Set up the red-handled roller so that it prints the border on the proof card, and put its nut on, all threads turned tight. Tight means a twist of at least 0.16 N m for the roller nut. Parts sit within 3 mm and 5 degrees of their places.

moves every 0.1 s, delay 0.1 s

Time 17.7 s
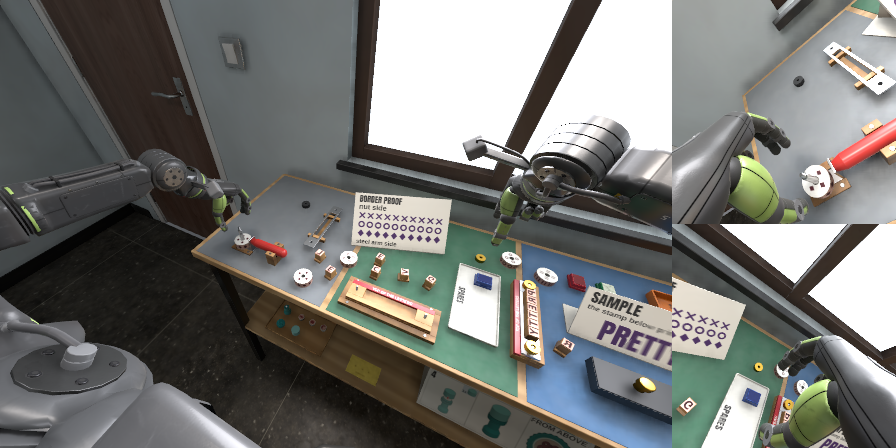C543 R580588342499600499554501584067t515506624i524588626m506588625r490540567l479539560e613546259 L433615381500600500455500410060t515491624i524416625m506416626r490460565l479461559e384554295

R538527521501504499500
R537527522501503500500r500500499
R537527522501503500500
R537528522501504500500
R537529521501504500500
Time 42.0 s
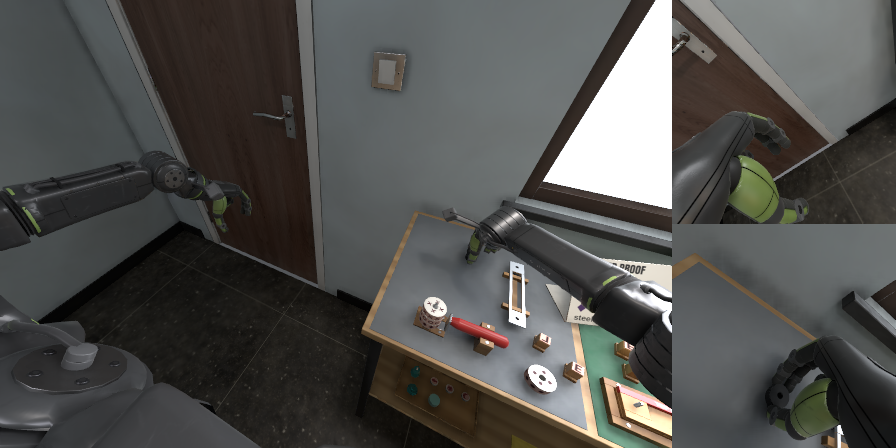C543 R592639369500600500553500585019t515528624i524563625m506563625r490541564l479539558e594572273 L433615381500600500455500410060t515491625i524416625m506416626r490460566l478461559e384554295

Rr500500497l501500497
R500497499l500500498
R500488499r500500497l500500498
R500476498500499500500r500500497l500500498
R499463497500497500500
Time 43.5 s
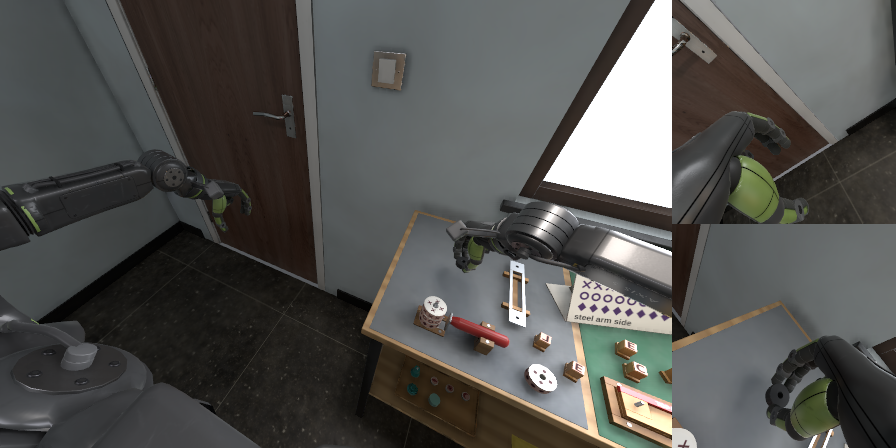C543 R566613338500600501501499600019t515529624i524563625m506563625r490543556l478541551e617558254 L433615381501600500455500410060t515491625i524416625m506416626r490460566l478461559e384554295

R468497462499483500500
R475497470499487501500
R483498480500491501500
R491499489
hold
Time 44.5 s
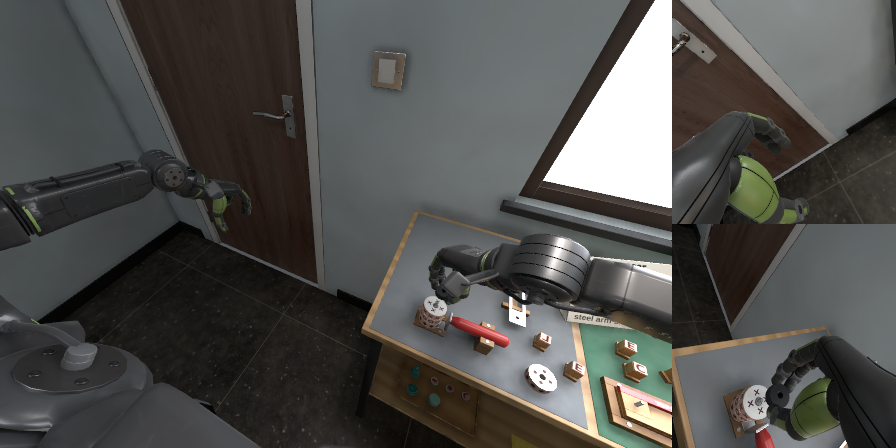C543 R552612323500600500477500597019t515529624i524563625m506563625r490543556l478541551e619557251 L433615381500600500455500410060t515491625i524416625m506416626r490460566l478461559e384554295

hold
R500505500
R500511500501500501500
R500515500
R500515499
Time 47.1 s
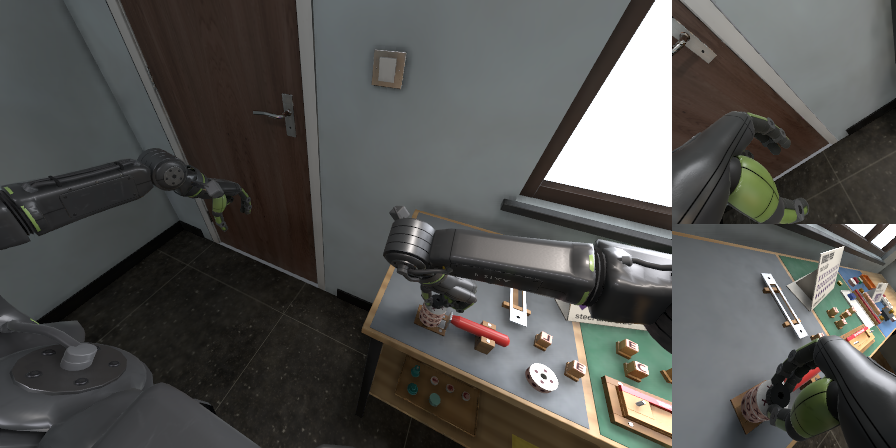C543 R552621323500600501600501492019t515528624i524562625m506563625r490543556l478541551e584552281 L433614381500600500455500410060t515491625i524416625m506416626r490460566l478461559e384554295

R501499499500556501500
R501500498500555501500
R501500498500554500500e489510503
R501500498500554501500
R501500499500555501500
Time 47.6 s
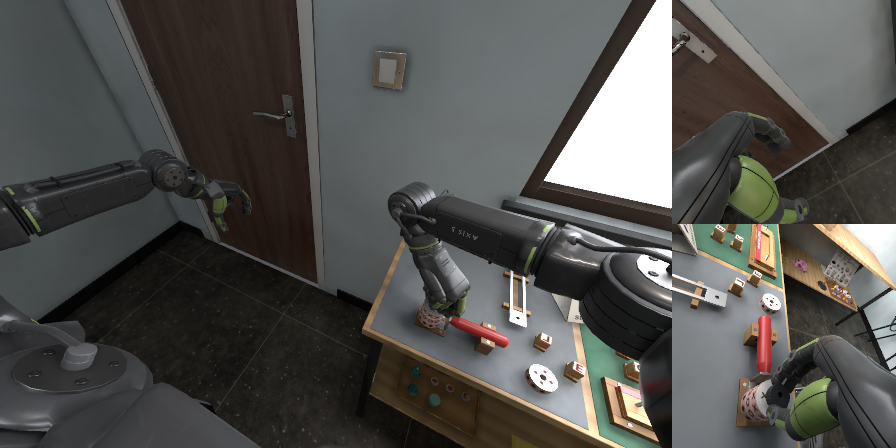C543 R552622323500600501545501410019t515528624i524562625m506562625r490543556l478541551e578560283 L434615381500600500455500410060t515491625i524416625m506416626r490460566l478461559e385554295

R502500499500555501500e511506497
R502500499501554500500e522497491
R502500499501555500500
R502500499501555501500
R502500499501555501500
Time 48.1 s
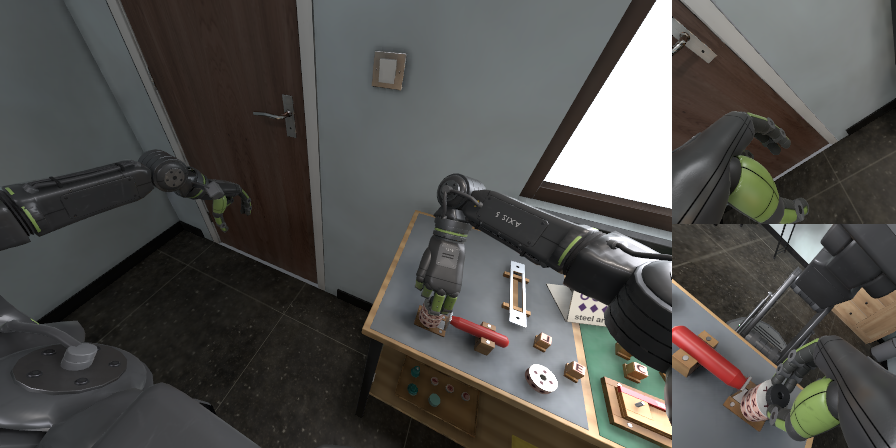C543 R552622323500600500447500415019t515528624i524562625m506563625r490543556l478541551e591561277 L434615381501600500455500410060t515491625i524416625m506416626r490460566l478461559e385554295

R502500499501555501500
R502500498501555500500
R502501498501555500500
R502501499501555500500
R502500499501553501500e527479470
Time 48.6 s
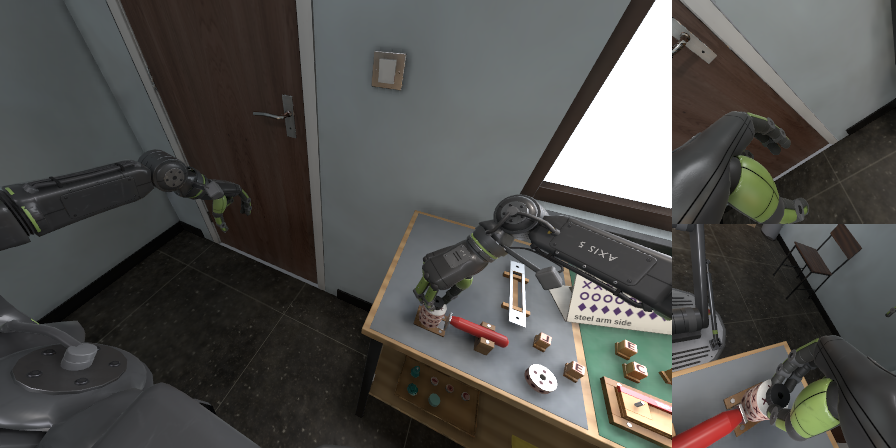C543 R552622323501600500400500491019t515528624i525562625m506563625r490543556l478541551e609561263 L433615381500600500455500410060t515491625i524416625m506416626r490460566l478461559e384554295

R502500498502547501500
R501500498502538500500i498492497m500494498e506465490
R500500498501522500500
hold
R501500498
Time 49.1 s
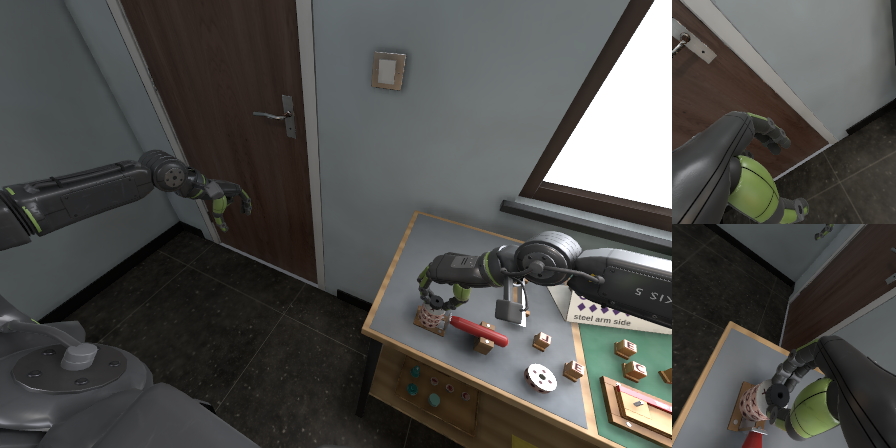C543 R552622324500600500422500562019t515528624i524562625m506563625r490543556l478541551e616548254 L433615381501600500455500410060t515491625i524416625m506416626r490460566l478461559e384555295

hold
Rt502511498i499494499m499496499
R501500498501495500500t501504500i499498500m500498500
R501500498500489500500t500499500i500501500m500501500
R501500498500480500500t500497500i500503500m501503500
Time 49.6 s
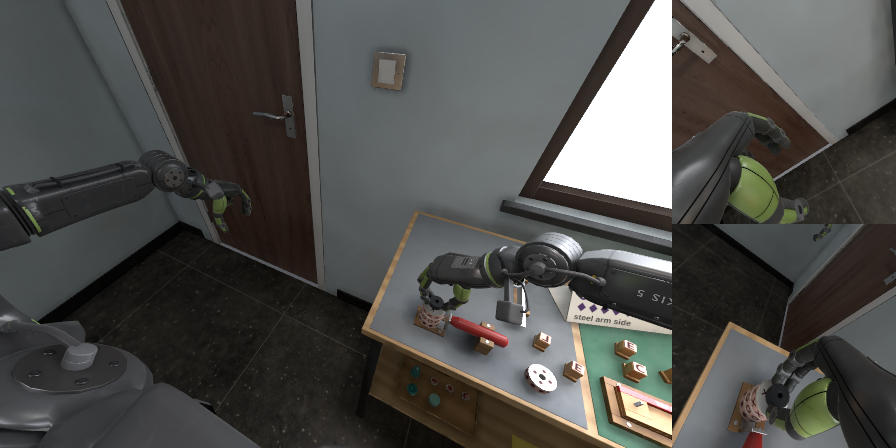C543 R552622324499600500418499557021t516527625i524564625m506563625r490543556l478541551e617550254 L433615381500600500455500410060t515491625i524416625m506416626r490460566l478461559e384555295

R501500498500471499500t499495499i500504499m500505499
R501500498500461499500t499494500i500506500m500508500r500500503l500499501
R500499498500452500500t499497500i499506500r500499504l501498505
R499499499500448500500r500498507l500499504
R499498499500447500500i500501500m500501500r500499504l500499503
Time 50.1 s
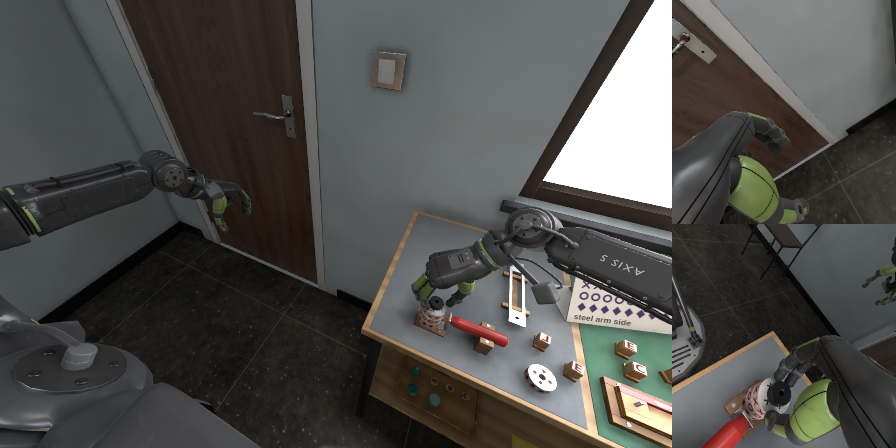C543 R552622323500600500401500486035t515522624i524572625m506572625r490541560l478540555e608560264 L433615381500600500455500410060t515491625i524416625m506416626r490460566l478461559e384554295

R500498498500447500500r500501503l500500502
R500499498500447499500i500499500m500499500r500500502
R501499499501447499500r500500502l501500502
R501498499500448499500
R501498499500448499500r500500502l500500502
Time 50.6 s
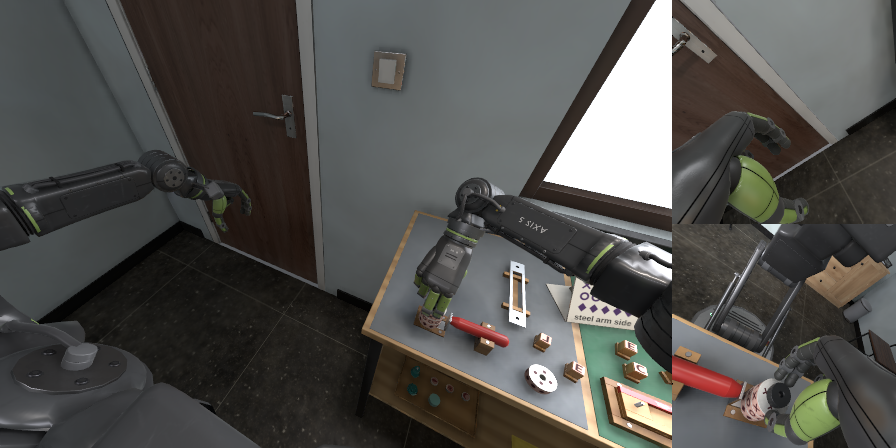C543 R552622323499600500456500410034t515522624i524571625m506571625r490541564l479539558e587561279 L433615381500600500455500410060t515491625i524416625m506416626r490460566l478461559e384554295

R501498499501447499500l500500502
R501498499501447499500r500499501
R501498499501447498500e485496506
R501499499500448499500
R501499498500448499500e501497500 Le500502501
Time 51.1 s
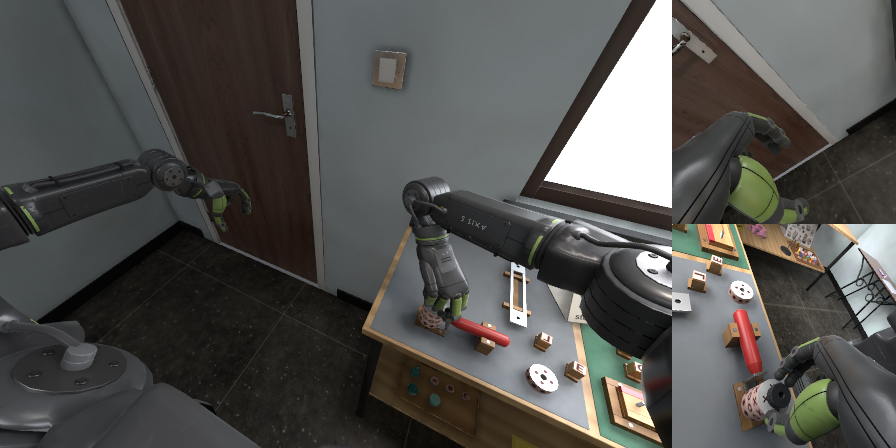C543 R552621323499600500550501414034t515522624i524571625m506571625r490540566l478539560e578557283 L434614381500600500455500410060t515491625i524416625m506416626r490460566l478461559e384554295

R501498499500448499500
R500500499500448500500
R500499499500448500500
R501498499500448500500
R501499499500449500500
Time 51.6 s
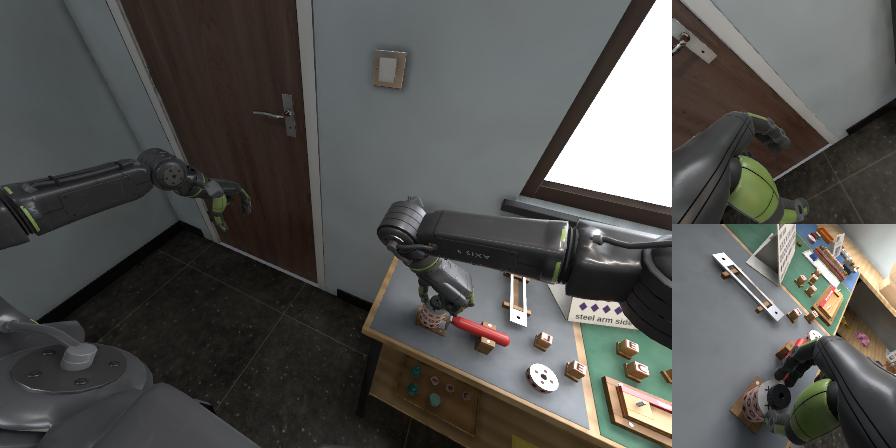C543 R552621323500600501599500484034t515522624i524571625m506571625r490540566l478539560e583552281 L433614381500600500455500410060t515491625i524416625m506416626r490460566l478461559e384554295

R500499499500449500500
R500499499500448500500
R501499499500448499500
R501499498500448499500
R500499498500448500500
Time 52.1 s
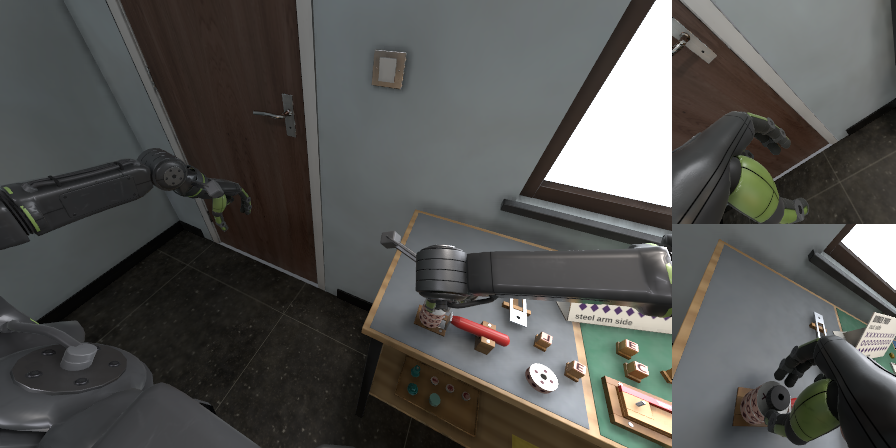C543 R552621323500600500561500579034t515522624i524571625m506571625r490540566l478539560e600542270 L433614381501600500455500410060t515491625i524416625m506416626r490460566l478461559e384554295

R500499499500448500500
R500499499500449500500
R501499499500451500500e519489477
R501499499500454501500
R501499500500463501500
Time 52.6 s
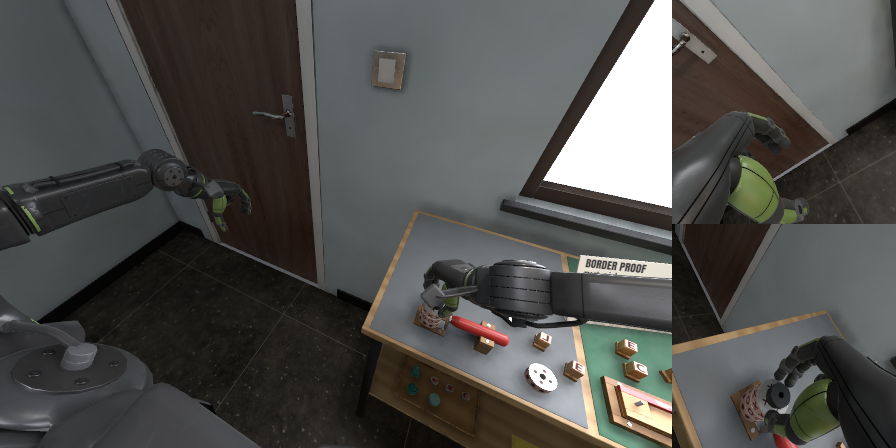C543 R552622323501600500472500596034t515522624i524571625m506571625r490540566l478539560e612537257 L433615381500600500455500410060t515491625i524416625m506416626r490460566l478461559e384554295

R501499501500474501500e499490497
R501497501501486501500
R501498499501495500500
hold
hold
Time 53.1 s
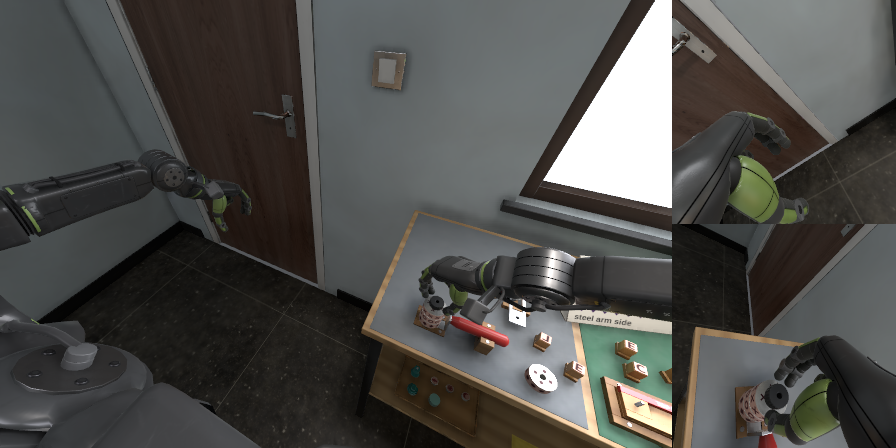C543 R552621323500600501449499586034t515522624i524571625m506571625r490540566l478539560e612534256 L433615381500600500455500410060t515491625i524416625m506416626r490460566l478461559e384554295

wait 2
R501500500500502500500t500505500i500495500m500496500
R501500500500503500500
R500499499500504501500t500505500i500495500m500496500
R500499499500504501500t500499500i500495500m500496500
R500499499500504500500t500499500i500495500m500496500
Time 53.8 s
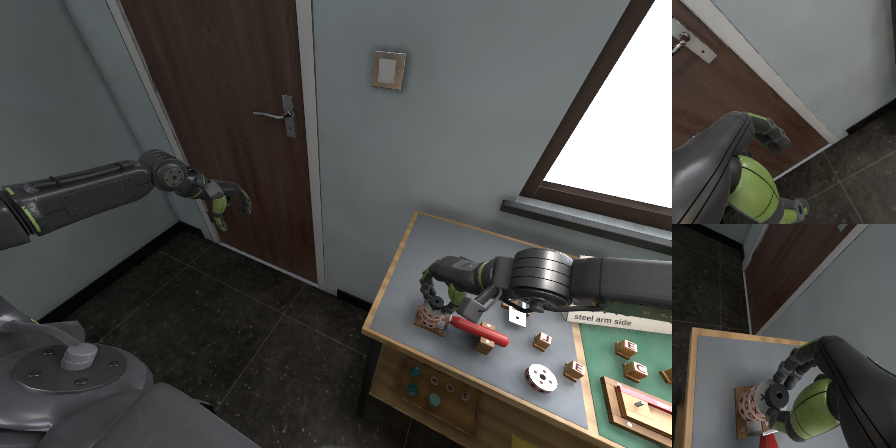C543 R552622323499600500453499588025t515526625i524566625m506567625r490540566l478539560e612535256 L433615381500600500455500410060t515491625i524416625m506416626r490460566l478461559e384554295

R500499499500503500500i500495500m500496500
R500499498500503500500i499500500m500496500
R501499498500505500500i500501500m500496500
R501500498500514500500m500495500
R501500498500524500500t501506499i500496499m500499499
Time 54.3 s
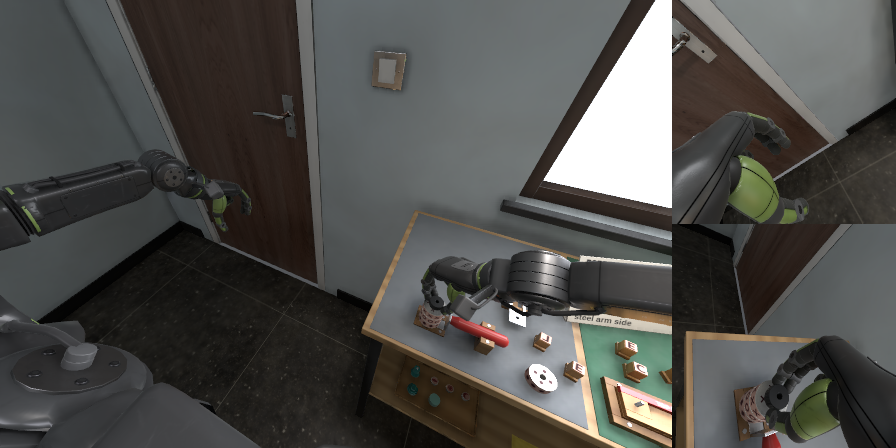C543 R552622323500600500461500592023t514524625i524564626m506561625r490540566l478539560e613538256 L433615381500600500455500410060t515491625i524416625m506416626r490460566l478461559e384554295

R501499498500538500500t501510498i499494499m500498499r500500498l501500498
R500498499500549500500t501513497i499493498m500497498r500500497e483512523
R499498500501554500500t502513497i499492498m500495498l501500497
R499498500501555500500t504513496i499491497r500500497
R499499498500556500500t504513497r500500497l501500498
